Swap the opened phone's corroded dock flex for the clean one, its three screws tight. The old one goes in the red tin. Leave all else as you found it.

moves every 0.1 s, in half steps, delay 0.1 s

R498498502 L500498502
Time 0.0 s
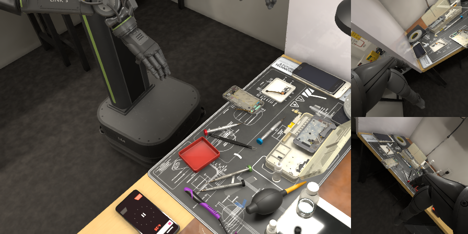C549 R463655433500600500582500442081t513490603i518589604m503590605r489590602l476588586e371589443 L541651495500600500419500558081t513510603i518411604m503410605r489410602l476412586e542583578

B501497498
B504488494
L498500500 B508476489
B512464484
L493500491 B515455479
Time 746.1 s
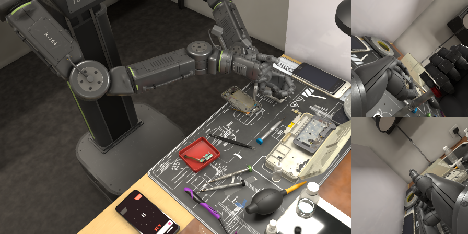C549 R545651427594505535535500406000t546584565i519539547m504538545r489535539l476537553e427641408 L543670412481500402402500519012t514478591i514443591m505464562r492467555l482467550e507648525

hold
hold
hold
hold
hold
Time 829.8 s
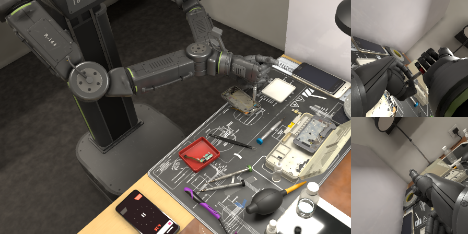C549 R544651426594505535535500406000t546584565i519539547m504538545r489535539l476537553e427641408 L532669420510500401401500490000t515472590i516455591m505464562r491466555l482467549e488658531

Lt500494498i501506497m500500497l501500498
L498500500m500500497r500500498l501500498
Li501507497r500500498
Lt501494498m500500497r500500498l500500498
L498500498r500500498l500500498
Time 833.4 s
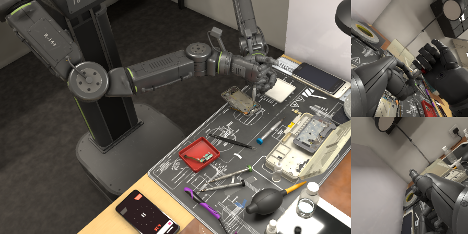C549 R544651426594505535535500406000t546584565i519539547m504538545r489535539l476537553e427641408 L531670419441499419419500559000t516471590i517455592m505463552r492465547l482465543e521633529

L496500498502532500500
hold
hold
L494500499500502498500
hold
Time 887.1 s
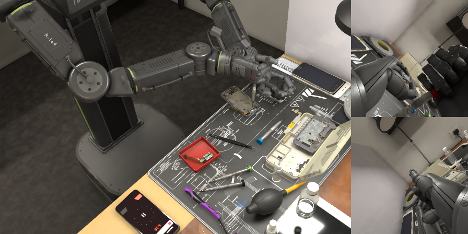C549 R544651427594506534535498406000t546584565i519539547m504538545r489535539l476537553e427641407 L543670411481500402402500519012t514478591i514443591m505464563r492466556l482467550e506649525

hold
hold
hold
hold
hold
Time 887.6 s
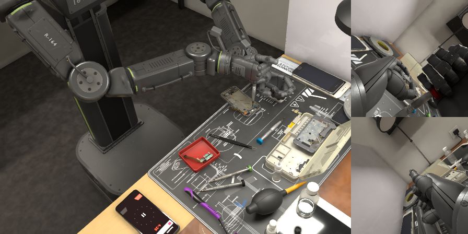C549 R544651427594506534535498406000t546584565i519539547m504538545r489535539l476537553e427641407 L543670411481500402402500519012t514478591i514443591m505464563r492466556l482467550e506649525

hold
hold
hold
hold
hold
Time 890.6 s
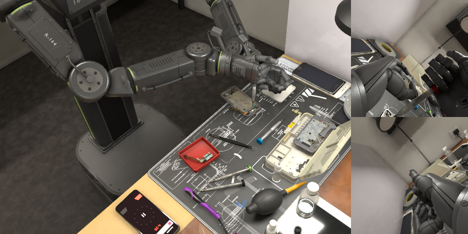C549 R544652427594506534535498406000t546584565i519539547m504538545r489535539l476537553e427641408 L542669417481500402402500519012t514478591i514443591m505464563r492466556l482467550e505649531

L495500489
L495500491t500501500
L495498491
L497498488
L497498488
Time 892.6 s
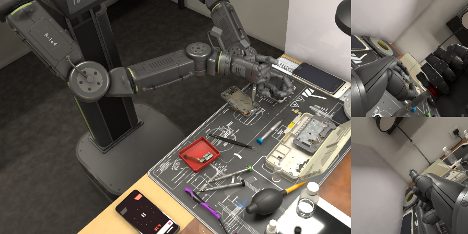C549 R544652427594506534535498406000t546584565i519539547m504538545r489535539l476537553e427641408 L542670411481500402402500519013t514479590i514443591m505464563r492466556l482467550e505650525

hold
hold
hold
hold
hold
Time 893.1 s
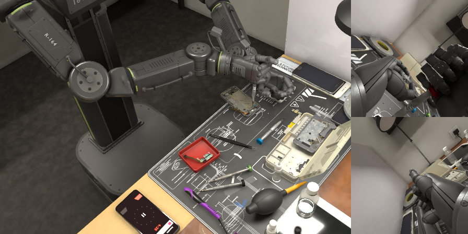C549 R544652427594506534535498406000t546584565i519539547m504538545r489535539l476537553e427641408 L542670411481500402402500519013t514478590i514443591m505464563r492466556l482467550e505650525

hold
hold
hold
hold
hold
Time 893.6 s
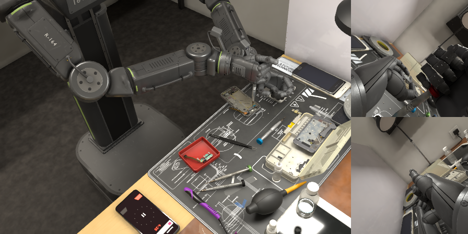C549 R544652427594506534535498406000t546584565i519539547m504538545r489535539l476537553e427641408 L542670411481500402402500519013t514478590i514443591m505464563r492466556l482467550e505650525

hold
hold
hold
hold
hold
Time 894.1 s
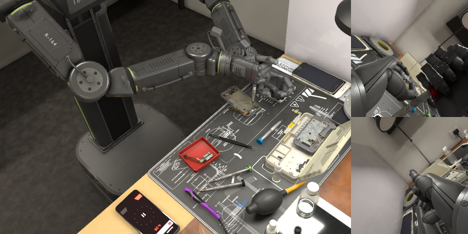C549 R544652427594506534535498406000t546584565i519539547m504538545r489535539l476537553e427641408 L542670411481500402402500519013t514478590i514443591m505464563r492466556l482467550e505650525

hold
hold
hold
hold
hold
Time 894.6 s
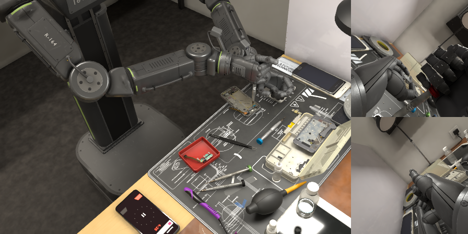C549 R544652427594506534535498406000t546584565i519539547m504538545r489535539l476537553e427641408 L542670411481500402402500519013t514478590i514443591m505464563r492466556l482467550e505650525

hold
hold
hold
hold
hold
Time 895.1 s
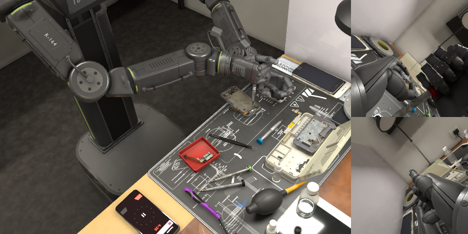C549 R544652427594506534535498406000t546584565i519539547m504538545r489535539l476537553e427641408 L542670411481500402402500519013t514478590i514443591m505464563r492466556l482467550e505650525

hold
hold
hold
hold
hold
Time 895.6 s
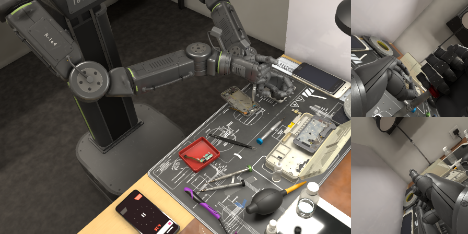C549 R544652427594506534535498406000t546584565i519539547m504538545r489535539l476537553e427641408 L542670411481500402402500519013t514478590i514443591m505464563r492466556l482467550e505650525

hold
hold
hold
hold
hold
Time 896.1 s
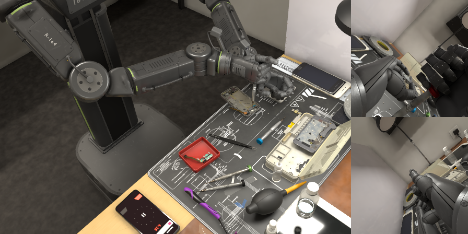C549 R544652427594506534535498406000t546584565i519539547m504538545r489535539l476537553e427641408 L542670411481500402402500519013t514478590i514443591m505464563r492466556l482467550e505650525

hold
hold
hold
hold
hold
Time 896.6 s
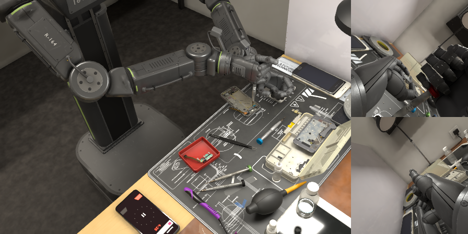C549 R544652427594506534535498406000t546584565i519539547m504538545r489535539l476537553e427641408 L542670411481500402402500519013t514478590i514443591m505464563r492466556l482467550e505650525

L497498512
L499498522
L497496530
L497496530
L497498523
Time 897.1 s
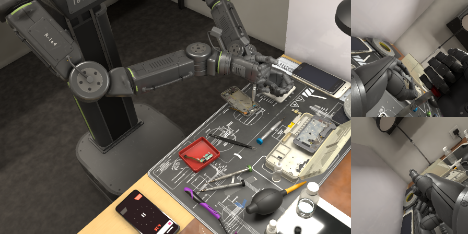C549 R544652427594506534535498406000t546584565i519539547m504538545r489535539l476537553e427641408 L543670415481500402402500519013t514478590i514443591m505464563r492466556l482467550e505649528

hold
hold
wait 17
R496500500
hold
hold
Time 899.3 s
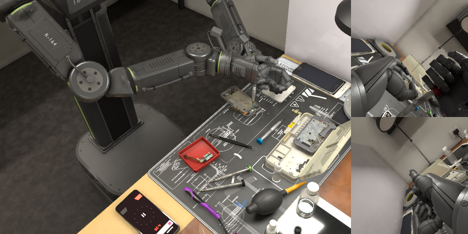C549 R544652427594506534535498406000t546584565i519539547m504538545r489535539l476537553e427641408 L542670417481500402402500519013t514478590i514443591m505464563r492466556l482467550e506648530

hold
hold
hold
hold
L494498501
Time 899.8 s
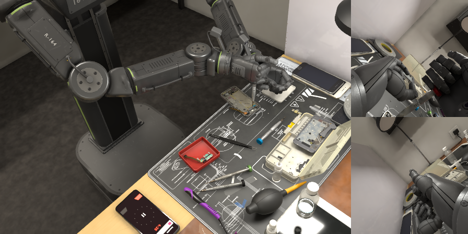C549 R544652427594506534535498406000t546584565i519539547m504538545r489535539l476537553e427641408 L542670417481500402402500519013t514478590i514443591m505464563r492466556l482467550e506648530

L492498501
L492498499
L493498495
L495498493
L495498491
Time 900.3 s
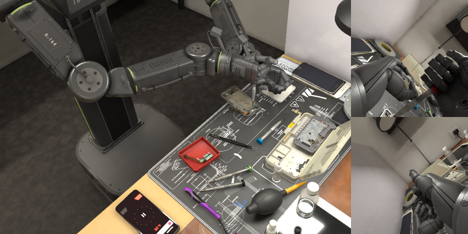C549 R544652427594506534535498406000t546584565i519539547m504538545r489535539l476537553e427641408 L542670416481500402402500519012t514478590i514443591m505464563r492466556l482467550e505649530

L495498491
R498498500 L495498491
L497500490t501500501
L497500490
L497498490
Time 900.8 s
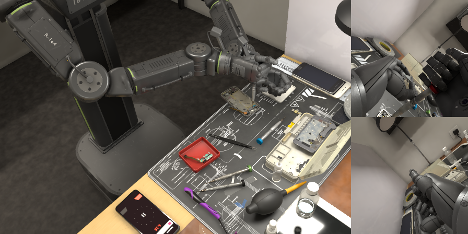C549 R544652427594506534535498406000t546584565i519539547m504538545r489535539l476537553e427641408 L541670414481500402402500519012t514478590i514443591m505464563r492466556l482467550e505649529

L495498491
L497498490t500501500
L497498492
L497498492
L495500493
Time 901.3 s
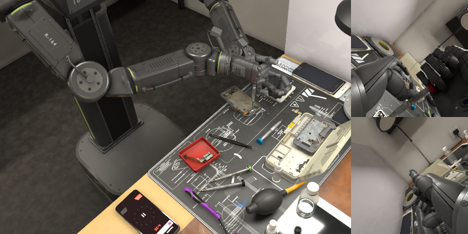C549 R544652427594506534535498406000t546584565i519539547m504538545r489535539l476537553e427641408 L541670412481500402402500519012t515478591i514443591m505464563r492466556l482467550e504650527

hold
hold
L498498498
Lt499501499
R498496500
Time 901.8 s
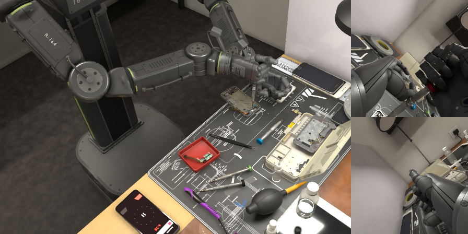C549 R544652427594506534535498406000t546584565i519539547m504538545r489535539l476537553e427641408 L541670411481500402402500519012t515478591i514443591m505464563r492466556l482467550e504650526

R498494500
hold
hold
L500498500
L506498499t500499500
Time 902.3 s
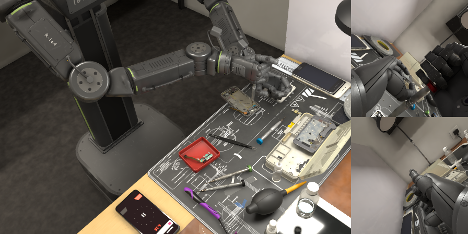C549 R544651427594506534535498406000t546584565i519539547m504538545r489535539l476537553e427641407 L541670411481500402402500519013t514479590i514443591m505464563r492466556l482467550e504650526

L508498499
L506496497
hold
hold
hold
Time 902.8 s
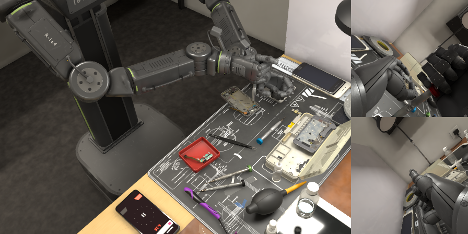C549 R544651427594506534535498406000t546584565i519539547m504538545r489535539l476537553e427641408 L542670411481500402402500519012t514478590i514443591m505464563r492466556l482467550e505650525

hold
hold
hold
hold
R496500500
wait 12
L503496522
L505496542
L505496562500492500500e498492553
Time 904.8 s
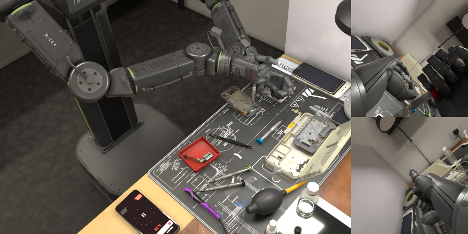C549 R544652427594506534535498406000t546584565i519539547m504538545r489535539l476537553e427641408 L543670413481500402402500519012t514478590i514443591m505464563r492466556l482467550e505650526

L496496567500484500500e476504555
L477496559500478500500
L457496545498474498500
L439498527498474498500
L433498512498472500500
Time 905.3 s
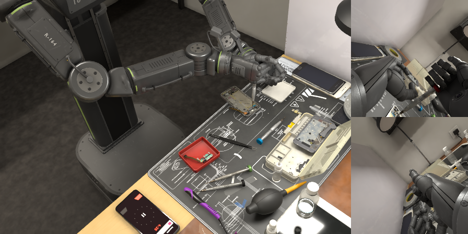C549 R544652427594506534535498406000t546584565i519539547m504538545r489535539l476537553e427641408 L540669425494500400400500506012t514478590i514443591m505464563r492466556l482467550e499651537

L441500495500474500500
L456500481500474500500
L475498473500480500500
L487498471500486500500
L497498478
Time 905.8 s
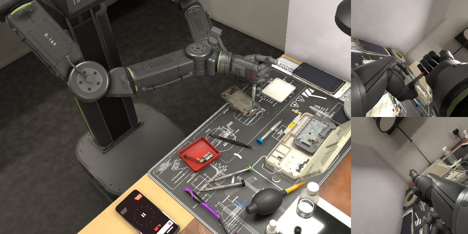C549 R544652427594506534535498406000t546584565i519539547m504538545r489535539l476537553e427641408 L531669422512500401401500488012t514478590i514443591m505464563r492466556l482467550e486658534

L500498486
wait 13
R498500500
hold
hold
hold
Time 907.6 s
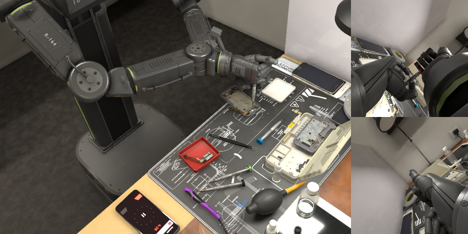C549 R544652427594506534535498406000t546584565i519539547m504538545r489535539l476537553e427641408 L531669420514500401401500486012t514478590i514443591m505464563r492466556l482467550e485659531

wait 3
Lt501496500i501505500
hold
L498500500i500505500
Li500505500
Lt500499500i500505500
Lt500498500i501505500
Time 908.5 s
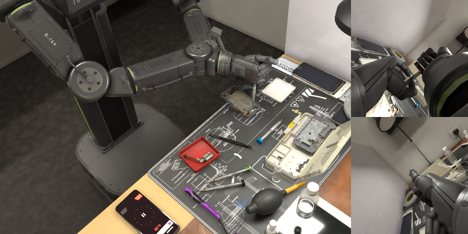C549 R544652427594506534535498406000t546584565i519539547m504538545r489535539l476537553e427641408 L531669420514500401401500486005t515474590i515448592m505464563r492466556l482467550e485659531

Lt500498500i501505500
Lt500497500i501505500
Lt500497501i501505500
Lt500496501i499500500
Lt500499499i500502498
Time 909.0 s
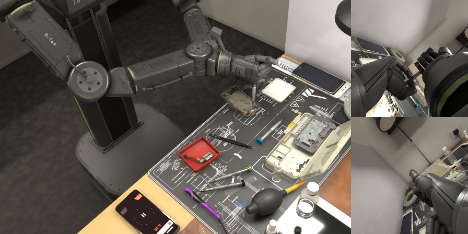C549 R544652427594506534535498406000t546584565i519539547m504538545r489535539l476537553e427641408 L531670420514500401401500486000t515472590i516455592m505464563r492466556l482467550e485659531

L498498498t500497497i500504497m500500498r500500498l500500499
Lt501495496i502507496m500500497l500500498
Lr500500497
Lt500493497i501507496m500500497l501500498
Lt500493497m500500497r500500498l501500498
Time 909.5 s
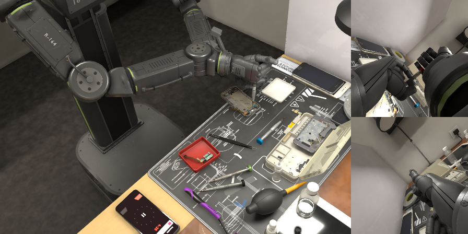C549 R544652427594506535535498406000t546584565i519539547m504538545r489535539l476537553e427641408 L531670420514500401401500486000t515471590i517455592m505463560r492466554l482467548e485659531

Lr500500498
L498500500m500500497r500500498l500500498
hold
Lm500500497r499500498l500500498
hold
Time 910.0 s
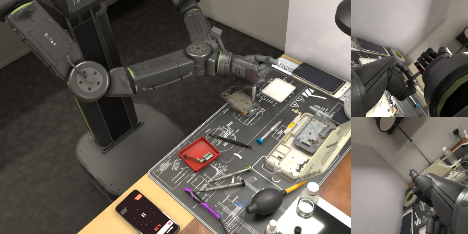C549 R544652427594506534535498406000t546584565i519539547m504538545r489535539l476537553e427641408 L531669420514500401401500486000t514471590i516455592m505463556r492466551l483467546e485659531

R498498500 Lm500500498r500500498l500499498
hold
L498502500
Lm500499499r500499499l500499499
hold
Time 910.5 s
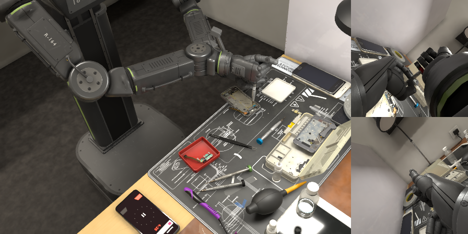C549 R544652427594506535535498406000t546584565i519539547m504538545r489535539l476537553e427641408 L531670420514500401401500486000t515471590i516455592m505463554r492466549l482466544e485659531

hold
hold
Lr499499499l500499500
hold
hold
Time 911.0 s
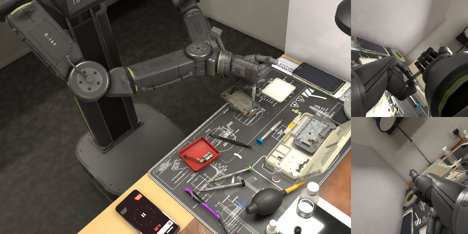C549 R544652427594506535535498406000t546584565i519539547m504538545r489535539l476537553e427641408 L531670420514500401401500486000t515471590i516455592m505462553r492465548l482465543e485659531

hold
hold
hold
hold
hold
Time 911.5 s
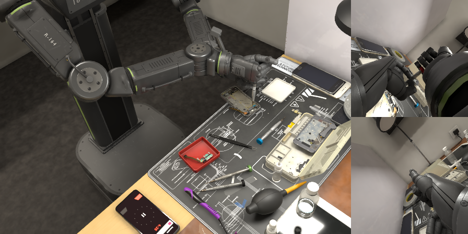C549 R544652427594506535535498406000t546584565i519539547m504538545r489535539l476537553e427641408 L531670420514500401401500486000t515471590i516455592m505462553r491465547l482465543e485659531

hold
hold
hold
hold
hold
